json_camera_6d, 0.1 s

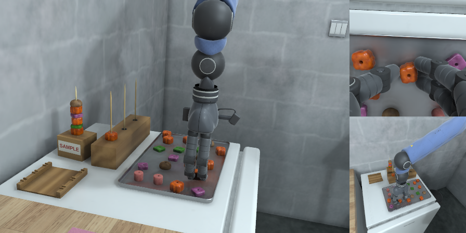R 61 130 869, -5 95 31, -27 28 -92, 21, tips 0 -23 177, 15 18 178, -15 23 178. Base. Camera 419, 6 -95 -31
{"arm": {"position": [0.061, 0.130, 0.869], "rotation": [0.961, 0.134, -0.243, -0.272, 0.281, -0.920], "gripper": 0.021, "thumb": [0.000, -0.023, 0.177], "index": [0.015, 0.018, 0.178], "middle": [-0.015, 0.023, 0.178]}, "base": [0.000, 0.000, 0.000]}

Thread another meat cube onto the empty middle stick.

{"arm": {"position": [0.061, 0.113, 0.864], "rotation": [0.961, 0.134, -0.243, -0.272, 0.281, -0.921], "gripper": 0.006, "thumb": [0.000, -0.016, 0.174], "index": [0.015, 0.015, 0.177], "middle": [-0.015, 0.017, 0.176]}, "base": [0.000, 0.000, 0.000]}
